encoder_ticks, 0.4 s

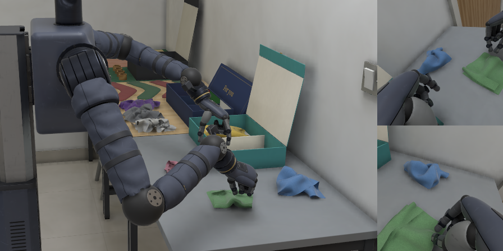R joints 19 35 -40 111 23 -60 61, 510 -108 856, 3 42 -91, 100 -8 -1, 0, tips 15 39 124, 16 56 126, 6 44 74, -10 40 66, -21 39 59. L joints 72 56 -91 108 71 -38 29, 512 144 927, -13 -22 -97, -85 53 -1, 53, tips 15 1 125, 15 -92 125, 7 -43 75, -10 -41 66, -21 -39 59. Torso joints 742. Base. Camera -38 -1567 1556, 25 92 -31, 97 -25 2
2263,2448,1592,3315,2313,1361,2748,0,15,39,124,16,56,126,6,44,74,-10,40,66,-21,39,59,2864,2683,1014,3278,2857,1612,2382,53,15,1,125,15,-92,125,7,-43,75,-10,-41,66,-21,-39,59,742,0,0,2048

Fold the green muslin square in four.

2273,2431,1592,3275,2318,1394,2736,0,16,49,122,18,45,123,6,44,72,-10,40,64,-21,39,58,2810,2578,1043,3230,2728,1613,2574,44,15,-5,125,15,-83,125,7,-43,75,-10,-40,65,-21,-39,60,742,0,0,2048
